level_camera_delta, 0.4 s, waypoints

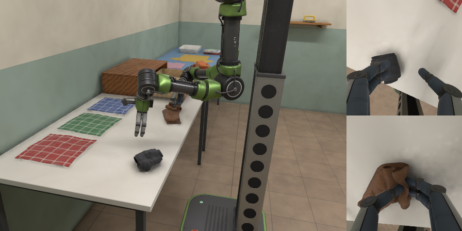R 28 620 1713, -23 93 -29, 56 37 74, 1, tips 0 -8 140, 12 10 144, -12 10 143. L -128 505 1109, -14 99 -2, -15 0 99, 59, tips 0 39 146, 12 -38 147, -12 -38 146. Base. Camera 642, 1 37 93, 100 -3 0

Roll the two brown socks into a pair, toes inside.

R496498495504500496499t500519490i500482493m500483493 L500500500500500500501t500500500i500500500m500500500 B500500500
